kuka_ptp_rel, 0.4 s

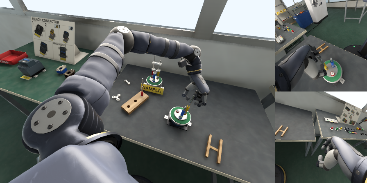R joints 26 132 -48 131 135 -19 -6, 360 -399 241, 0 26 -97, 100 0 0, 11, tips 17 28 106, 18 66 108, 6 43 74, -10 40 66, -21 39 59. L joints 97 40 -112 78 143 -69 -61, 513 156 164, -32 -2 -95, -2 100 -2, 13, tips 18 -27 106, 17 -67 107, 7 -44 74, -10 -40 66, -21 -39 60. Torso joints 674. Base. Head 50 47. Camera 102 61 605, 44 52 -73, 76 -65 0

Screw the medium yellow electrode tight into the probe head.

R: PTP_REL {A1 0.07, A2 0.08, A3 0.04, A4 -0.02, A5 0.18, A6 -0.12, A7 -0.11}
R: GRIP(10.9)
L: PTP_REL {A1 -5.68, A2 -1.59, A3 0.42, A4 -4.36, A5 0.68, A6 0.57, A7 1.86}
L: GRIP(13.6)
